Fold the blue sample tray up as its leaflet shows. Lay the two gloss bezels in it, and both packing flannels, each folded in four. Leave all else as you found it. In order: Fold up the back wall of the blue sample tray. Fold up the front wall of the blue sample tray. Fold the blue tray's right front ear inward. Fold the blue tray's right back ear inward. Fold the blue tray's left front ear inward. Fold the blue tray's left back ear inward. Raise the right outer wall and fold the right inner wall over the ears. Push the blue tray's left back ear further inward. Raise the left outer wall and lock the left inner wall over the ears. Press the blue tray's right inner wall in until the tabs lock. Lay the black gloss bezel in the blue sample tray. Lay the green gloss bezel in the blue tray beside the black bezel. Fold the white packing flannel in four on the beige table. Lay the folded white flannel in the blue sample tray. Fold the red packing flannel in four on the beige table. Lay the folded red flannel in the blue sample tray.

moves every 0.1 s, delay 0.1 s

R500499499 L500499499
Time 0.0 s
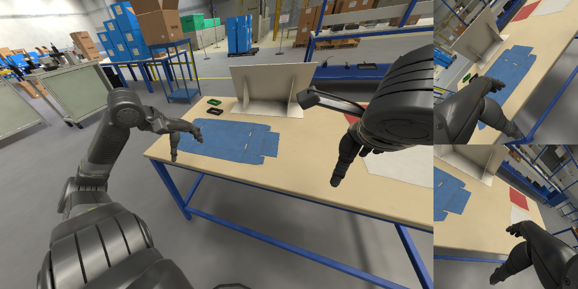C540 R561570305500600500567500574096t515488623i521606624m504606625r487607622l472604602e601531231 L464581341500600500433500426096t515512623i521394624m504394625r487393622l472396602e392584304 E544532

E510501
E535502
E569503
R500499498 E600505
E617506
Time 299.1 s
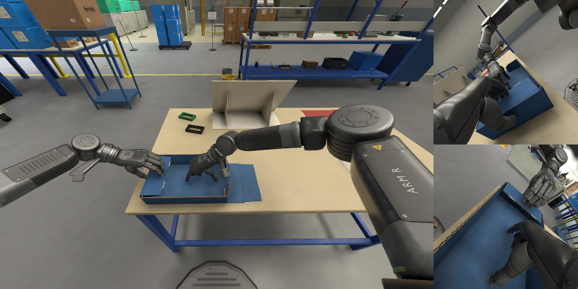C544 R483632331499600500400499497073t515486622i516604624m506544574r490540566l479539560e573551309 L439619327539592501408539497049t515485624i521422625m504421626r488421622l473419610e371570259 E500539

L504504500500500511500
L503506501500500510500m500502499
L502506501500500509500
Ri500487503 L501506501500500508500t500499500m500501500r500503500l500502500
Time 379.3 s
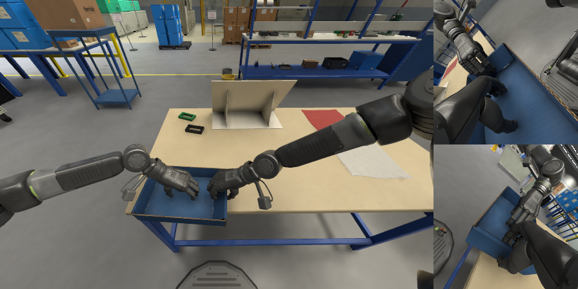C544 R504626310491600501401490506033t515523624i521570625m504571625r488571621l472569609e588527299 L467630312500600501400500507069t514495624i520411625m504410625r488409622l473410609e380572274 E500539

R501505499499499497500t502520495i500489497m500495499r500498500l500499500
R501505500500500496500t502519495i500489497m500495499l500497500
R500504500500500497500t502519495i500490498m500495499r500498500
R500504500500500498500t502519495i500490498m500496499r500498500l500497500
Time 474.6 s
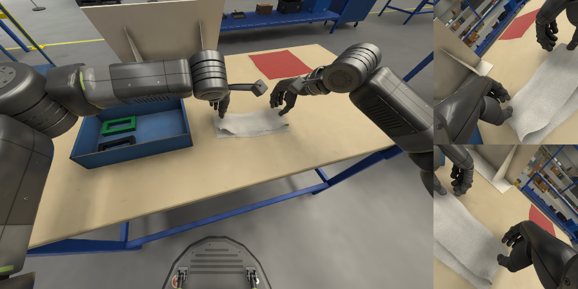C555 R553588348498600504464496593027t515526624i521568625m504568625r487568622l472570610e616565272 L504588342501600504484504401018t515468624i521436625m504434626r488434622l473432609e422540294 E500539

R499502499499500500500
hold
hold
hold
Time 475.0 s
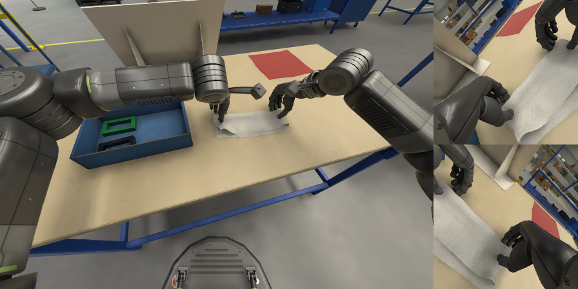C555 R553590348499600502464498593027t515526624i521568625m504568625r487568622l472570610e616566272 L504590342500600502484502401023t515472624i521434626m504434626r488434622l473432609e423542295 E500539

hold
R499500499500501499500 L500500499
R499501499t500502500i500497500m500498500r500496500l500497500 L500501499t500497500i500504500m500504500r500503500l500503500
Rt500504500i500495500m500496500r500494500l500494500 L500501500t500495500i500506500m500506500r500505500l500505500
R499500500i500495500r500494500l500494500 Lt500495500i500506500m500506500r500505500l500505500
R499500501t500504500i500495500m500496500r500494500l500494500 L499500501t500495500i500507500m500506500r500505500l500505500
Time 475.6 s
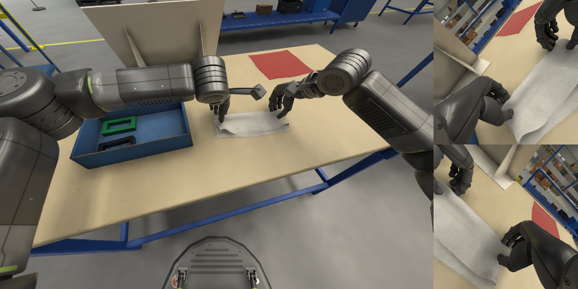C555 R553591348500600501465498594023t515528624i521566625m504566625r487565622l472567610e616566272 L504591342500600502484502401017t515470624i521438626m504437626r488437622l473434610e423542295 E500539

R499500502t500504500i500495500m500496500r500494500l500494500 L499500501t500495500i500507500m500506500r500505500l500505500
Ri500494500m500496500r500494500l500494500 L498500502t500495500i500507500m500506500r500505500l500506500
R500500501t500504500i500494500m500496500r500494499l500494500 Lt500495500i500508499m500506499r500505500l500506500
R500500501t500504500i500494500m500496500r500494499l500494500 L499500501t500494499i500508498m500507499r500505500l500506500
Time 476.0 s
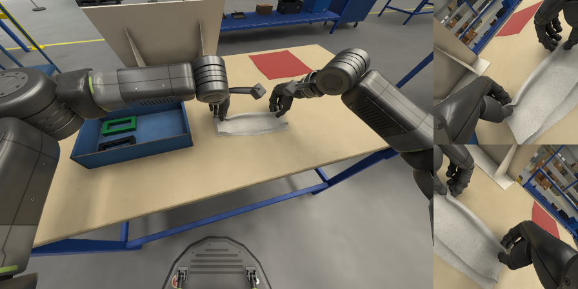C555 R552591349500600501465499593014t515532624i521560626m504561625r487557622l472559610e615566273 L504591343500600502484502401005t515465625i521445626m504444626r488443622l473441610e423542295 E500539

R500500502t499505500i500493499m500496500r500494500l500494500 L499500501t500493499m500507499r500505500l500506500
Rt499505500i500493499m500496500r500495500l501494499 Lt500496499m500507499r500505500l500506500
Rt500506500i500493499m500496501r500496500l501495499 Lt500491497i499505498m500504498r500505500
Rt500507499i500493498m500495500r500497500 Lt502479492i498512495m501506496
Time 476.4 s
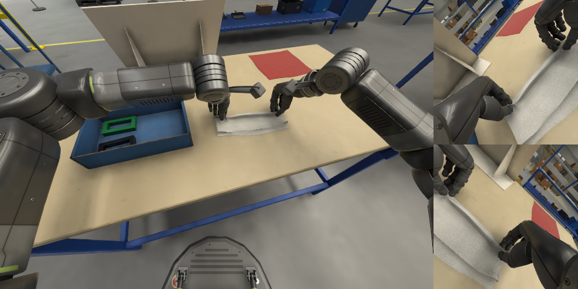C555 R552591350500600501465499594006t515534625i522554626m504556625r487550622l472552609e615566273 L504591344500600502484502401000t515464625i522449626m504449627r488449622l473449610e423542295 E500539

R500500499t500509499m500495500 Lt503470487i498517493m501508495
Rt500503499i499497499m500494500 Lt504468486i498518492m501509495
Rt500504499m500497500
Rt501515495i498491497m500497498
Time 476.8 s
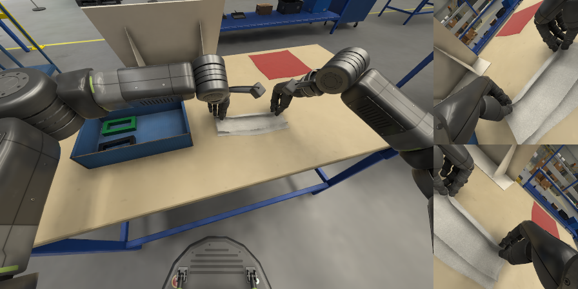C555 R552591350499600501465498594000t515537625i522553626m504551626r487547622l473549609e615566273 L504591344500600502484502401000t515463625i520449626m504449626r488453622l473451610e423542295 E500539

Rt502526490i498485494m501495496
Rt503532485i498481492m501493495
hold
hold
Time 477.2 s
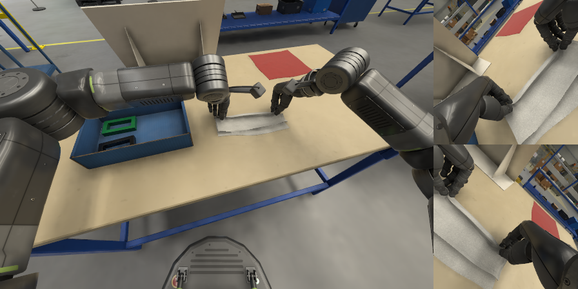C555 R552591350499600502465498593000t515540625i521553626m504551625r487547622l473549609e615566273 L504591344500600502484502401000t515462625i522449626m504449626r488453622l473451610e423542295 E500539

hold
R501492499501500500500 L499491499
R501484499502500501500 L498483499502500499500
R501474500504500501500 L498473500504500499500e497485497
R500469501505500501500 L498469501505500499500
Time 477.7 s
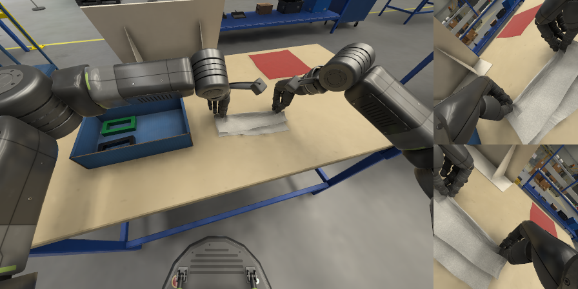C555 R553587349499600503465497593000t515541624i520553626m504551625r487547622l473549609e615565273 L504587344501600503484503401000t516462625i522449626m504449626r488453622l473451610e423541295 E500539

R499467502505500501500 L498466503505500499500
R499468503504500502500 L498468504504500499500
R499468506504500502500 L497469506504500499500
R499469508505500501500 L498468508505500499500
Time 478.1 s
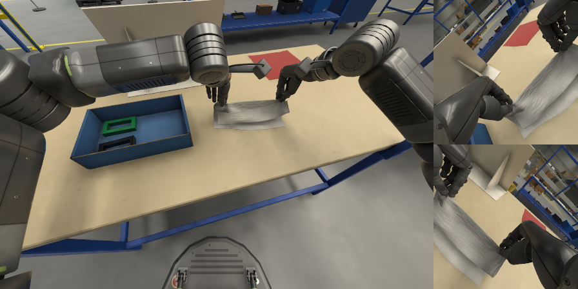C555 R553576351496600509465490593000t515541624i520553626m504551625r487547622l473549609e615562274 L504576346502600509484509402000t516462625i522449626m504449626r488453622l473451610e422535294 E500539

R499469509505500501500 L497469510505500499500
R499471510505500501500 L497470511505500499500e501486497
R498471513504500502500e493488509 L497472513505500499500
R498473515504500502500 L497473516505500499500
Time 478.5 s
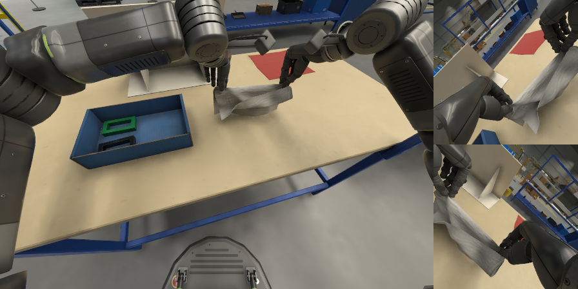C555 R552564355495599515465484592000t515541624i520553626m504551625r487547622l473549609e613558277 L503564350503599515484516402000t516462625i522449626m504449626r488453622l473451610e422531293 E500539

R498473517505500502500 L497474519505500499500
R498477518505500501500 L497476519505500499500
R498481517504500501500 L497482517
R498487513503500501500 L497487513503500499500
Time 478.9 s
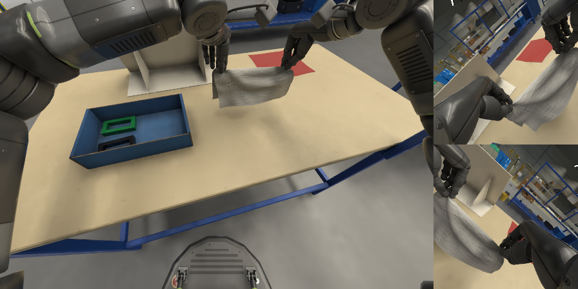C555 R551555362492598521465478591000t515541624i520553626m504551625r487547622l473549609e610554280 L502555357504598521484522404000t516462625i522449626m504449626r488453622l473451610e424527292 E500539

R498492507 L498493508
hold
hold
hold
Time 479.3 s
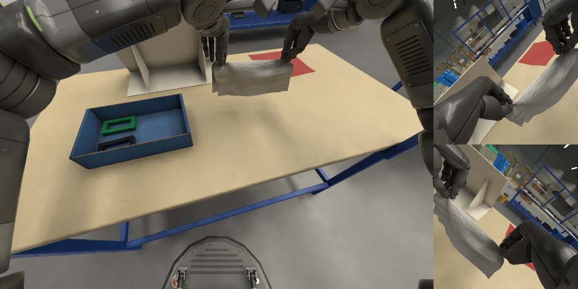C555 R551552365491597522465476591000t515541624i520553626m504551625r487547622l473549609e607553282 L502552360504597523485523404000t516462625i522449626m504449626r488453622l473451610e425526292 E500539

hold
hold
L498499499
R499499499 L498499498
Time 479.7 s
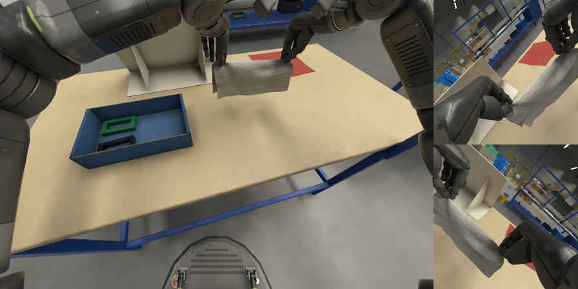C555 R551553365491597522466476591000t515541624i520553626m504551625r487547622l473549609e607553282 L502552360504597523485524404000t516462625i522449626m504449626r488453622l473451610e425526292 E500539

hold
hold
hold
hold
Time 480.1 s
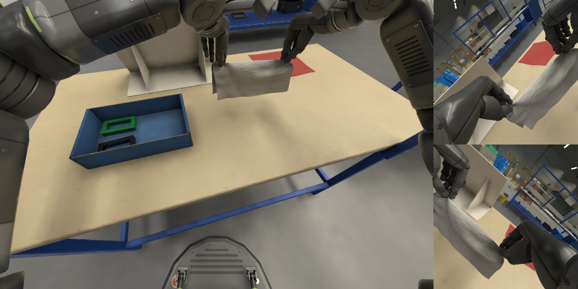C555 R551553365491597522466476591000t515541624i520553626m504551625r487547622l473549609e607553282 L502552360505597523485524404000t516462625i522449626m504449626r488453622l473451610e425526292 E500539

hold
hold
hold
hold
